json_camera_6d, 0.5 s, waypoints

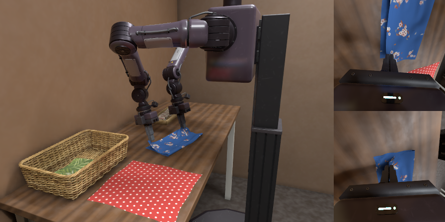R 87 80 1283, 23 97 12, 75 -10 -66, 2. L -73 126 1126, 24 97 11, 74 -11 -66, 0. Base. Camera 489, -3 -96 -29
{"right": {"position": [0.087, 0.080, 1.283], "rotation": [0.622, -0.242, 0.744, 0.747, -0.098, -0.657], "gripper": 0.002}, "left": {"position": [-0.073, 0.126, 1.126], "rotation": [0.625, -0.239, 0.743, 0.744, -0.107, -0.660], "gripper": 0.000}, "base": [0.000, 0.000, 0.000]}

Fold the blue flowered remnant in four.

{"right": {"position": [0.081, 0.097, 1.296], "rotation": [0.625, -0.237, 0.744, 0.764, -0.013, -0.646], "gripper": 0.003}, "left": {"position": [-0.084, 0.147, 1.142], "rotation": [0.626, -0.241, 0.742, 0.749, -0.079, -0.658], "gripper": 0.000}, "base": [0.000, 0.000, 0.000]}
